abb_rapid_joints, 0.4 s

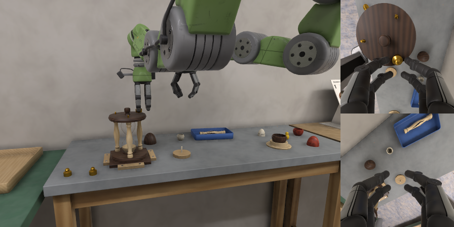R joints -2 15 72 26 120 148 -93, 592 -175 227, 0 1 -100, -82 -58 0, 32, tips 19 -24 146, 18 24 146, -18 24 146, -18 -23 146. L joints -18 28 47 34 56 -143 -132, 605 25 193, -1 0 -100, 90 -44 -1, 30, tips 18 23 147, 18 -23 147, -18 -17 145, -18 17 145. Torso joints 823. Base. Camera -131 440 334, 79 -58 -20, -60 -80 -1
T_ROB_R: MoveAbsJ [-2.4,15.1,72.2,25.6,120.2,148.0,-92.9], vmax, fine, tool0;
T_ROB_R: g_MoveTo 32.2;
T_ROB_R: Set_thumb [18.5,-23.9,146.3];
T_ROB_R: Set_index [18.4,24.3,146.0];
T_ROB_R: Set_middle [-18.4,23.5,146.4];
T_ROB_R: Set_ring [-18.4,-23.4,146.3];
T_ROB_L: MoveAbsJ [-18.3,28.5,47.4,34.2,56.0,-142.8,-132.0], vmax, fine, tool0;
T_ROB_L: g_MoveTo 29.6;
T_ROB_L: Set_thumb [18.4,22.6,147.0];
T_ROB_L: Set_index [18.4,-23.0,147.1];
T_ROB_L: Set_middle [-18.4,-16.6,145.0];
T_ROB_L: Set_ring [-18.4,16.5,145.0];
Set_torso [823.0];
Set_base [0.0,0.0,0.0];

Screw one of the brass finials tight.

T_ROB_R: g_MoveTo 32.3;
T_ROB_R: Set_thumb [18.5,-24.6,146.4];
T_ROB_R: Set_index [18.4,24.2,146.0];
T_ROB_R: Set_middle [-18.4,23.0,146.3];
T_ROB_R: Set_ring [-18.4,-23.5,146.2];
T_ROB_L: MoveAbsJ [-17.7,32.3,51.1,21.5,48.7,-132.6,-84.1], vmax, fine, tool0;
T_ROB_L: g_MoveTo 27.9;
T_ROB_L: Set_thumb [18.4,21.6,147.0];
T_ROB_L: Set_index [18.4,-22.3,146.2];
T_ROB_L: Set_middle [-18.4,-20.8,146.2];
T_ROB_L: Set_ring [-18.4,21.2,146.3];
Set_base [-0.1,0.0,0.0];
